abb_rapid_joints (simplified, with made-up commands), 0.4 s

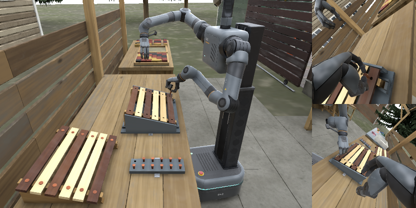R joints 104 98 -103 108 141 -63 -66, 500 -299 290, 0 1 -100, 16 99 1, 43, tips 17 17 124, 26 77 125, 6 76 125, -15 77 121. L joints 13 30 -70 128 -9 -65 31, 363 -76 90, 23 -4 -97, -62 76 -18, 1, tips 17 -33 108, 25 -56 109, 6 -44 68, -13 -41 60. Torso joints 707. Base. Camera 692 1239 702, -15 -87 -47, -99 17 -1
T_ROB_R: MoveAbsJ [103.9,98.2,-103.2,108.2,141.5,-62.7,-65.6], v10, fine, tool0;
T_ROB_R: g_MoveTo 42.7;
T_ROB_R: Set_thumb [16.7,17.3,123.8];
T_ROB_R: Set_index [26.2,76.6,124.6];
T_ROB_R: Set_middle [5.6,76.4,124.5];
T_ROB_R: Set_ring [-15.2,76.5,121.2];
T_ROB_L: MoveAbsJ [12.9,29.7,-70.3,128.4,-9.4,-65.4,31.2], v10, fine, tool0;
T_ROB_L: g_MoveTo 0.9;
T_ROB_L: Set_thumb [16.8,-32.6,107.6];
T_ROB_L: Set_index [24.8,-56.4,109.1];
T_ROB_L: Set_middle [5.6,-43.6,68.1];
T_ROB_L: Set_ring [-13.4,-41.4,60.2];
Set_torso [706.6];
Set_base [0.0,0.0,0.0];

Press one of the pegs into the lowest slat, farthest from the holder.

T_ROB_R: Set_thumb [16.7,17.4,123.8];
T_ROB_R: Set_index [26.2,76.8,124.6];
T_ROB_R: Set_ring [-14.9,76.1,121.1];
T_ROB_L: MoveAbsJ [12.2,29.8,-70.1,126.8,-9.6,-62.6,31.7], v20, fine, tool0;
T_ROB_L: g_MoveTo 0.0;
T_ROB_L: Set_thumb [17.8,-36.6,106.2];
T_ROB_L: Set_index [24.9,-53.1,107.5];
T_ROB_L: Set_middle [5.6,-43.6,68.0];
T_ROB_L: Set_ring [-13.2,-41.5,60.2];
